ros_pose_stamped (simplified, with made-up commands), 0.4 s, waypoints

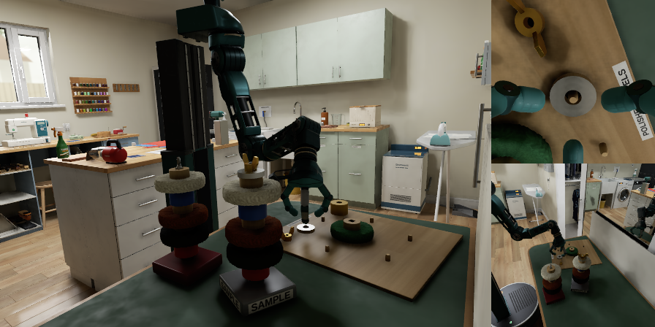R 418 -287 44, 0 0 -100, -16 99 0, 53, tips 0 -35 140, 30 17 139, -30 17 139. Base. Camera 585 -1089 352, -38 91 -18, 92 38 -5
pose: {position: {x: 0.4176, y: -0.2871, z: 0.0436}, orientation: {x: 0.083, y: -0.997, z: -0.002, w: 0.002}}
gripper: {position: 0.0527}
thumb: {thumb_x: 0.0000, thumb_y: -0.0346, thumb_z: 0.1400}
index: {index_x: 0.0299, index_y: 0.0173, index_z: 0.1395}
middle: {middle_x: -0.0302, middle_y: 0.0174, middle_z: 0.1395}
base: {forward: 0.0000, left: 0.0000, turn_left: 0.000}

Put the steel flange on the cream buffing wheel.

pose: {position: {x: 0.4173, y: -0.2871, z: 0.0086}, orientation: {x: 0.082, y: -0.997, z: -0.002, w: 0.000}}
gripper: {position: 0.0535}
thumb: {thumb_x: 0.0000, thumb_y: -0.0351, thumb_z: 0.1407}
index: {index_x: 0.0296, index_y: 0.0168, index_z: 0.1399}
middle: {middle_x: -0.0303, middle_y: 0.0178, middle_z: 0.1396}
